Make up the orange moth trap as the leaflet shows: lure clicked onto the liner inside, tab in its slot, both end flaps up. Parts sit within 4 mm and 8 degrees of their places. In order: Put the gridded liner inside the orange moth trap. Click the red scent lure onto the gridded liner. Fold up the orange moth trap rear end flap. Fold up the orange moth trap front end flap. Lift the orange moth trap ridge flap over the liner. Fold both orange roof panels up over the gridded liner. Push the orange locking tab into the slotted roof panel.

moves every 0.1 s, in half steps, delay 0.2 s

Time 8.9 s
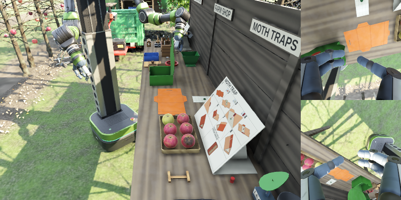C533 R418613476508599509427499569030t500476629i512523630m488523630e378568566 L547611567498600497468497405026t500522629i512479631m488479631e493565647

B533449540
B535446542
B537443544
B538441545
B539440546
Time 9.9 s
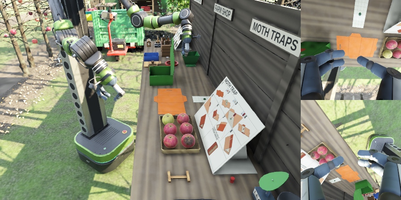C533 R464613423505599512409499542030t500476629i512523630m488523630e399568497 L558611551499600497499497400026t500522629i512479631m488479631e482565610

B542435549
B541436549
B541437549
L497498506 B541438548
B540439547
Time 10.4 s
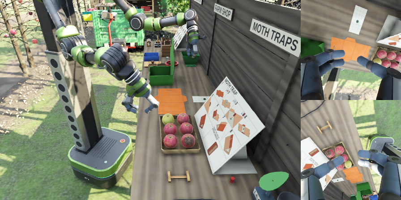C533 R498613401502599512403499525030t500476629i512523630m488523630e420568462 L567611543500600497517497402026t500522629i512479631m488479631e481565589

B538441545
B537443544
B535445542
B533448540
B531451538
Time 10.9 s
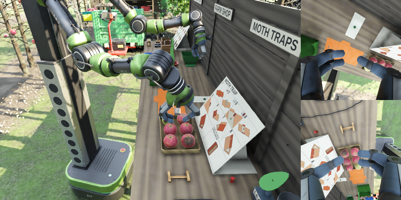C533 R531613387500599512400499509030t500476629i512523630m488523630e444568434 L576611539500600497533497406026t500522629i512479631m488479631e484565569

B530454535
B527457533
B525460530
B522464527
B520468524
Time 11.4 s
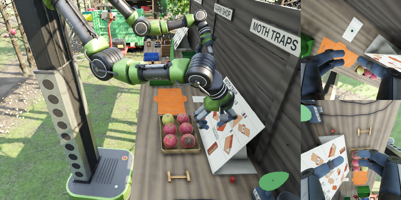C533 R558614380499599512400499496030t500476629i512523630m488523630e466568415 L583611536501600497545497411026t500522629i512479631m488479631e488565554

B517473521
B514477518
B511481514
B509486511
B506490507
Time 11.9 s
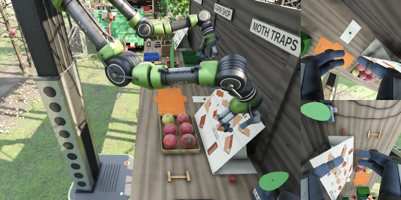C533 R574613377498599512401499489030t500476629i512523630m488523630e479568406 L587611535501600497551497414026t500522629i512479631m488479631e491565546

hold
hold
hold
hold
hold
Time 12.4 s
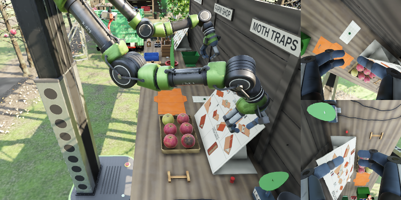C533 R576613377498599512401499488030t500476629i512523630m488523630e481568404 L588611535501600497552497415026t500522629i512479631m488479631e492565544

hold
hold
hold
hold
hold
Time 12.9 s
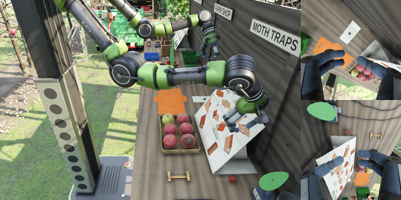C533 R577613377498599512401499488030t500476629i512523630m488523630e482568404 L588611534501600497552497415026t500522629i512479631m488479631e492565544

hold
hold
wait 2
R497502500 L497502500
R496508502e504508498 L496508502e506506500
R496520502e504520498 L496520502e506518500
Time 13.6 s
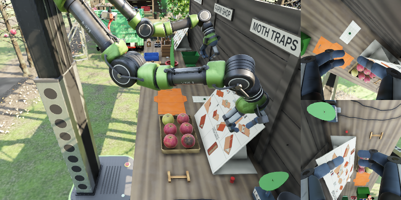C533 R577613377498599512401499488030t500476629i512523630m488523630e482568404 L588611535501600497552497415026t500522629i512479631m488479631e492565544

R497534503e504534498 L496534502e506534500
R499546501e506544500 L499546501e506542500
R499556501e504550498 L499558501e506548500
R499564501e504552498 L499566501e504550501
R497560500e504552498 L497562500e503550500
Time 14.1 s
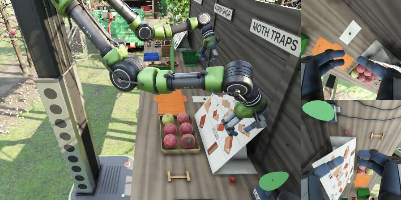C533 R576620377498599512401499488030t500476629i512523630m488523630e482575404 L588617535501600497552497415026t500522629i512479631m488479631e492572544

R496556502e504550498 L496556502e503550500
R496552502e504550498 L496552502e506548500
R496550502e504548498 L496550502e506548500
R499548501e506548500 L497548500e506548500
R499548501e506548500 L497550500e506548500
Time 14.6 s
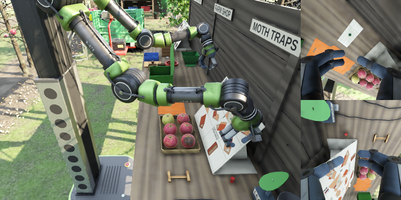C533 R576633377498599512401499488030t500476629i512523630m488523630e481586404 L588630535501600497552497415026t500522629i512479631m488479631e492583544

R499548501e506548500 L497548500e506548500
R499550501e504548498 L499552501e506548500
R497548500e504550498 L499550501e506548500
R497550500e504550498 L499550501e506550500
R497552500e504552498 L497552500e504550501
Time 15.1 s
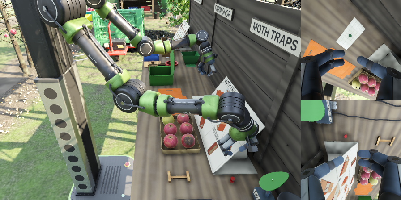C533 R577643377498599512401499488030t500476629i512523630m488523630e481597404 L588641535501600497552497415026t500522629i512479631m488479631e492594544

R499554501e504552498 L497554500e503550500
R499554501e504552498 L497554500e503550500
R499552501e504552498 L497552500e504550501
R497550503e504552498 L496552502e504550501
R496550502e504550498 L497550503e504550501
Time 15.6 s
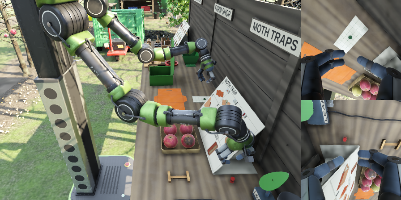C533 R577655377498599512401499488030t500476629i512523630m488523630e482609404 L588652534501600497552497415026t500522629i512479631m488479631e492606544

R496548502e504550498 L497550503e504548501
R497542500e504548498 L499542501e506548500
R499530501e507542498 L497532500e506540500
R499516501e506526500 Le506526500
R499506501 L497506500
